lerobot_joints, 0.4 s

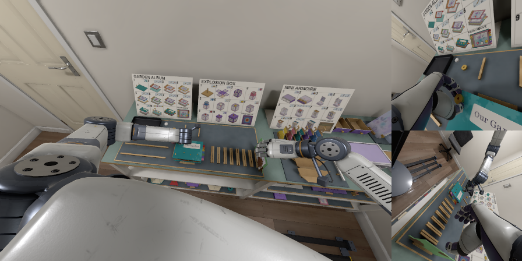R joints 40 60 -57 111 91 -55 -77, 469 -189 222, 35 7 -93, -25 97 -2, 60, tips 15 9 125, 21 84 125, 4 84 125, -12 85 122, -27 87 109. L joints 43 44 -84 100 21 -93 129, 463 276 67, 0 0 -100, -46 -89 0, 19, tips 15 -30 124, 23 -63 125, 7 -63 125, -9 -40 63, -21 -39 56. Torso joints 820. Base. Head 21 55. Camera 117 25 770, 54 21 -82, 36 -93 0
{"right_j1.pos": 40.4, "right_j2.pos": 59.6, "right_j3.pos": -56.7, "right_j4.pos": 110.5, "right_j5.pos": 91.1, "right_j6.pos": -55.1, "right_j7.pos": -76.5, "right_grip.pos": 62, "right_thumb_x.pos": 15.1, "right_thumb_y.pos": 9.3, "right_thumb_z.pos": 124.6, "right_index_x.pos": 20.9, "right_index_y.pos": 83.9, "right_index_z.pos": 125.5, "right_middle_x.pos": 3.9, "right_middle_y.pos": 84.3, "right_middle_z.pos": 125.5, "right_ring_x.pos": -12.5, "right_ring_y.pos": 85.1, "right_ring_z.pos": 121.9, "right_little_x.pos": -27.4, "right_little_y.pos": 86.8, "right_little_z.pos": 109.4, "left_j1.pos": 42.9, "left_j2.pos": 43.6, "left_j3.pos": -84.4, "left_j4.pos": 100.1, "left_j5.pos": 20.7, "left_j6.pos": -93.1, "left_j7.pos": 128.8, "left_grip.pos": 19, "left_thumb_x.pos": 15.1, "left_thumb_y.pos": -29.6, "left_thumb_z.pos": 124.2, "left_index_x.pos": 23.4, "left_index_y.pos": -63.2, "left_index_z.pos": 124.7, "left_middle_x.pos": 6.6, "left_middle_y.pos": -63.3, "left_middle_z.pos": 125.3, "left_ring_x.pos": -9.4, "left_ring_y.pos": -40.3, "left_ring_z.pos": 62.6, "left_little_x.pos": -20.8, "left_little_y.pos": -39.4, "left_little_z.pos": 56.2, "t1.pos": 819.6, "forward.pos": 0.0, "left.pos": 0.0, "turn_left.pos": 0.0, "pan.pos": 20.9, "tilt.pos": 54.9}

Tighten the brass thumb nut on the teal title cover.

{"right_j1.pos": 40.5, "right_j2.pos": 59.6, "right_j3.pos": -56.7, "right_j4.pos": 110.5, "right_j5.pos": 91.1, "right_j6.pos": -55.2, "right_j7.pos": -76.5, "right_grip.pos": 62, "right_thumb_x.pos": 15.2, "right_thumb_y.pos": 9.4, "right_thumb_z.pos": 124.6, "right_index_x.pos": 20.9, "right_index_y.pos": 84.2, "right_index_z.pos": 125.5, "right_middle_x.pos": 3.9, "right_middle_y.pos": 84.5, "right_middle_z.pos": 125.5, "right_ring_x.pos": -12.4, "right_ring_y.pos": 85.4, "right_ring_z.pos": 121.8, "right_little_x.pos": -27.0, "right_little_y.pos": 86.9, "right_little_z.pos": 109.3, "left_j1.pos": 47.9, "left_j2.pos": 57.8, "left_j3.pos": -96.1, "left_j4.pos": 107.2, "left_j5.pos": 7.8, "left_j6.pos": -55.1, "left_j7.pos": 96.2, "left_grip.pos": 4, "left_thumb_x.pos": 16.1, "left_thumb_y.pos": -46.0, "left_thumb_z.pos": 119.7, "left_index_x.pos": 22.3, "left_index_y.pos": -57.6, "left_index_z.pos": 123.4, "left_middle_x.pos": 5.6, "left_middle_y.pos": -54.7, "left_middle_z.pos": 122.2, "left_ring_x.pos": -10.4, "left_ring_y.pos": -40.3, "left_ring_z.pos": 58.7, "left_little_x.pos": -20.8, "left_little_y.pos": -39.7, "left_little_z.pos": 53.4, "t1.pos": 819.2, "forward.pos": 0.0, "left.pos": 0.0, "turn_left.pos": 0.0, "pan.pos": 20.8, "tilt.pos": 54.9}
